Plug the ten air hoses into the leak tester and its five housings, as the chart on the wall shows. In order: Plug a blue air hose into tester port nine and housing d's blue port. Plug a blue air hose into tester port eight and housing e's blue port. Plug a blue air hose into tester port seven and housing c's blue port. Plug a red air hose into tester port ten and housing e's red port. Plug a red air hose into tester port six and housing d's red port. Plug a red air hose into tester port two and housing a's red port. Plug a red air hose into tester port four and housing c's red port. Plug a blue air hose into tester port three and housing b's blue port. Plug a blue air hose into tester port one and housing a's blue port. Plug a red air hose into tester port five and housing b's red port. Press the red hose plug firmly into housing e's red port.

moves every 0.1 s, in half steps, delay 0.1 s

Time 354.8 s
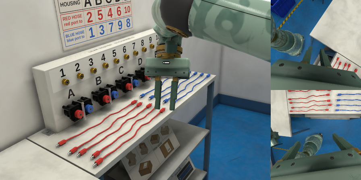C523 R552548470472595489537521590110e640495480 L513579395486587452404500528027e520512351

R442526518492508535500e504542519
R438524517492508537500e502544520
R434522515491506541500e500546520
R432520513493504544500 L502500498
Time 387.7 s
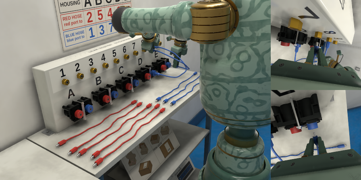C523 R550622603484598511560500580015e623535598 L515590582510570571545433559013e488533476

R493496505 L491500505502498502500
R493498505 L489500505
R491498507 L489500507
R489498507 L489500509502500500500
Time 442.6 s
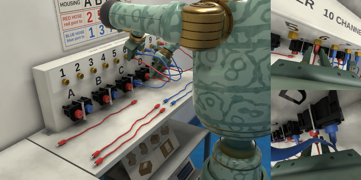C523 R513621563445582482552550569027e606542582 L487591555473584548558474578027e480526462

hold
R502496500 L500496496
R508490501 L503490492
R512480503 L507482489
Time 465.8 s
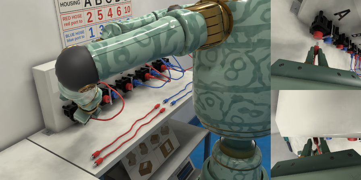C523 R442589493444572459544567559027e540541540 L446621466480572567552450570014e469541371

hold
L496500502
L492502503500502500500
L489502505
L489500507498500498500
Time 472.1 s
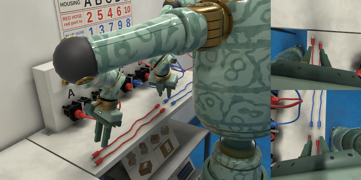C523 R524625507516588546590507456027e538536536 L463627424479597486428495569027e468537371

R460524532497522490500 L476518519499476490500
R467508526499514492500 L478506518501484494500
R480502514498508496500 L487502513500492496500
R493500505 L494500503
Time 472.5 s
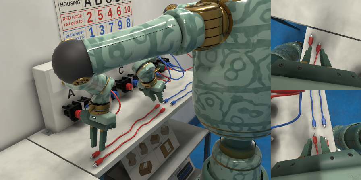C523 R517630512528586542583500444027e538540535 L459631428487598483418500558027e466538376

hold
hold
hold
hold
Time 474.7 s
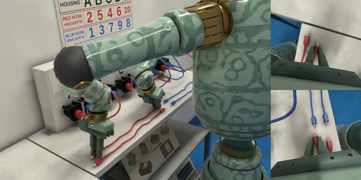C523 R517638513529586541582500443015e538546534 L457639429488598483418500557015e465542380

hold
R500500504
R500498502 L500496500
R502490500 L504488496
R507478495500498500500 L511478493500502500500
R515466488500492500500 L522468484500508502500
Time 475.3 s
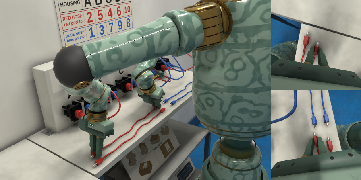C523 R517637513528587541582500443015e538544534 L457638429488598484418500557015e465541378

R524458483500486500500 L531458475500516502500
R526446481500478500500 L535446472502524504500
R522436482500470498500e497450506 L533438476504532504500
R511424487500464498500 L523424489504536504500
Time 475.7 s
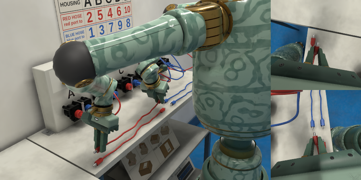C523 R521627510522587544589501454015e538535536 L464628424484598487426497568015e470536368

R501418494500462498500 L510414503504538504500
R488422501500462498500 L501416528504540504500
R477438504502464498500 L496428550504540502500
R465454506502462500500 L494438574504542502500e473472539
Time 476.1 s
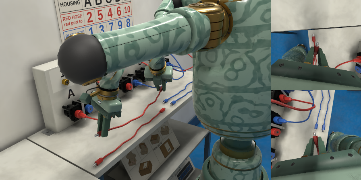C523 R521611509510587549598500480015e538521536 L466611427478598496448492585015e473532363

R459466505500462500500 L492446590506540503500
R459474505500462500500 L493452596506540503500
R457476505500462502500 L493454600506540501500
R457476505500462502500 L493454600508540501500
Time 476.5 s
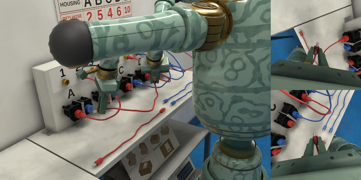C523 R513605510498586550600499504015e539515535 L464601443477597504472489595015e468527372

R455476505500462500500 L493452600508540501500
R455476505500462500500 L495454598508540501500
R457476505500462500500 L495454598508540501500
R457474503500460502500 L495452600508540499500
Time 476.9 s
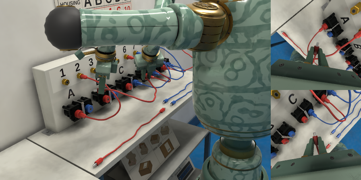C523 R503600511483587547594500535015e541508536 L462591466480597516504484599015e462521390

R457474503502462502500 L495452598508540499500
R457474503502462500500 L497454596508540499500
R459476504500462500500 L498456594508540499500
R462484502500462500500 L498462592506538499500
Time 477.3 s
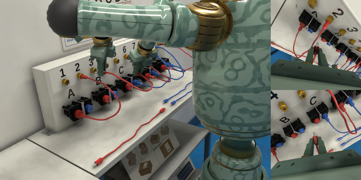C523 R494595512471586541580499560015e544505538 L461581487487596526532479592015e460517403

R464494502500464502500e510504521 L499474584506536497500
R472518501500470502500e502524520 L499504564506532497500
R480542500500476500500e494536513 L497530544506526499500
R490554499500486500500 L498548522504514500500
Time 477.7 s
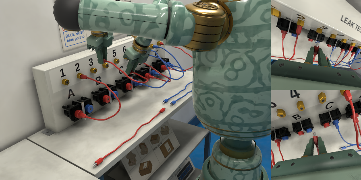C523 R487596512461586532564500577015e544509542 L461579503497595532554475580015e460519414

R498552500500494500500 L499550506502506500500
R500532498 L502534500
R502516498 L502516498
L502504498500500500500
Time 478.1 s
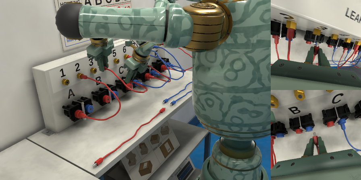C523 R486605512460586530560500580015e542514542 L460587505498594533558474577015e459523415

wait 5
R502498500
hold
hold
hold
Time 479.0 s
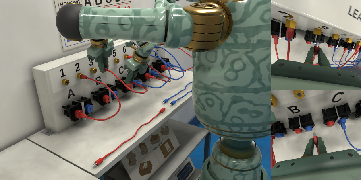C523 R486605512460586530560500580015e542514542 L460588505498594533558474577015e459524415

hold
R500498500500498500500
B500496500
R502500498 B500484501
R504500500 B501470501
B501462501
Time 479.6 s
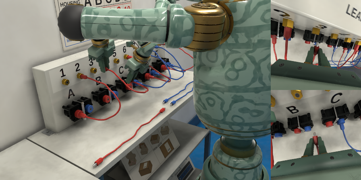C523 R489605516460586530559499580015e546514547 L464588509498594533558474577015e463524420

B501463501
B501472501
hold
hold
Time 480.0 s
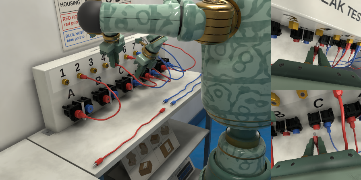C523 R496605527459586530559500581015e552514556 L471588519498595533558475578015e470524429

hold
hold
hold
hold
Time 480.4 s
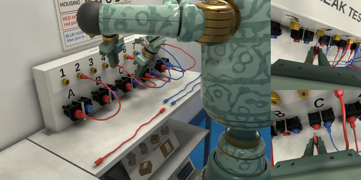C523 R496605526460586530559500581015e552514556 L471588519498594533557474578015e470524429

hold
hold
hold
hold
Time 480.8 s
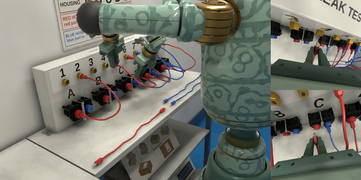C523 R496605526460586530559500581015e552514556 L470588519498594533557474578015e470524429

hold
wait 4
R502498498
R504498496 L500496498
R513496493 L500488496
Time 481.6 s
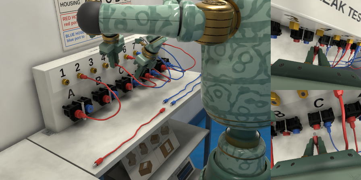C523 R496605526460586530559500581015e552514556 L470588519498594533557474578015e470524429

R519496488 L503480492
R521502488 L503474490
R519514490 L503474492
R506534501 L502490500
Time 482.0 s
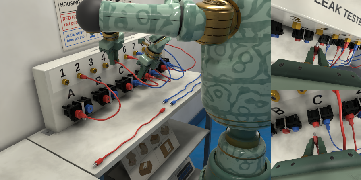C523 R500606524460586530559500581015e552513555 L471583517498594533557474578015e470521427

R491550511 L501510508
R478554518 L500528514
R476550519500502500500 L498536516
R480538516 L498532514
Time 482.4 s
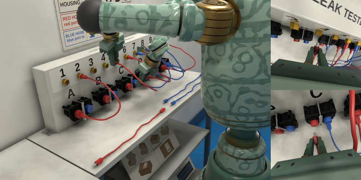C523 R497616526460587530559499580015e550520555 L471587519498594533557474578015e470522429

R487526511 L499522512
R491514505 L499512508
R496506504
L500500500
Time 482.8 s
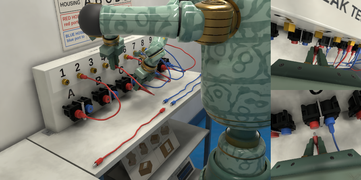C523 R494621529460587530560500580015e550526555 L470591521498594533557474578015e470526432

hold
hold
hold
hold
hold
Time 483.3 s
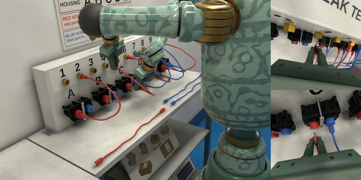C523 R494621529460587530560500580015e550526555 L470591521498594533557474578013e470526432

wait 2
R500500502 L498496500498502498500
R497502506498500500500 L496494500496504496500
R497502508498502500500 L494494499495502493500
R497502508 L494496499495502493500
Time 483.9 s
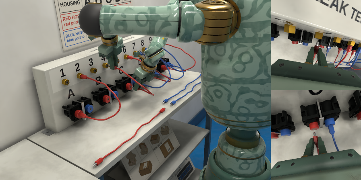C523 R494621530460587530560500580015e550526555 L469590521501595531558474577013e470525433

R497502508 L492496501496502496500
R495500508500500498500 L492496503498502498500
R491500507 L491498505
R489498509 L489498507
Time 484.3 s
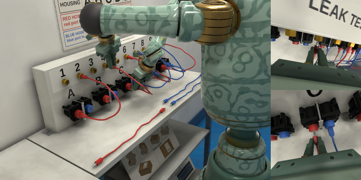C523 R492622531461587530561500579015e550527556 L467590522504596529558474577013e470525435

R487498511 L487498509
R487498513 L485498512
R487500511 L487500513
R489500509
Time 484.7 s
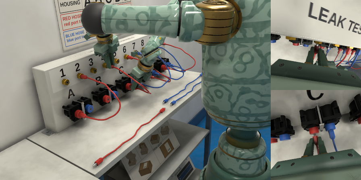C523 R491622532462588530561500580015e550527556 L465590523505596528558475577013e471525437

hold
R493500505500500502500
hold
R489500509 L489500509
R482500514 L485500512
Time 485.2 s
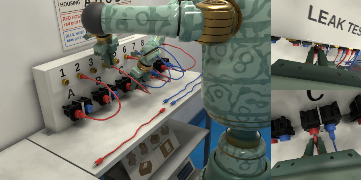C523 R490622533462588529561500580015e550527556 L465590523505596528558475577013e471525437

R478500518 L480502516
R476500519 L478502520
L478502520
L485502512
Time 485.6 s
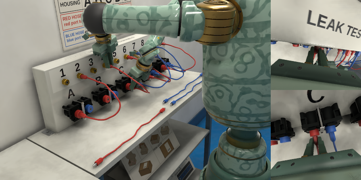C523 R489622533462588529561500580015e550528556 L464590524506596527558475577013e471526439

R489500509 L489502509
R493500505 L495502506
R500500500 L502502500
R504500498 L504500498
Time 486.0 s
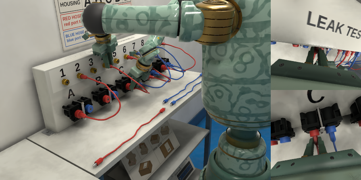C523 R489622533462588529561500580015e550527556 L464590524505596528558475577013e471525438

R504500498 L506500499
hold
hold
R504500498500500500512 L506500499500500498514
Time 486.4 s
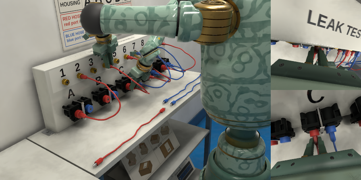C523 R489622533461587530561500580015e550527556 L464590524503596529558474577013e470525437

hold
hold
hold
hold
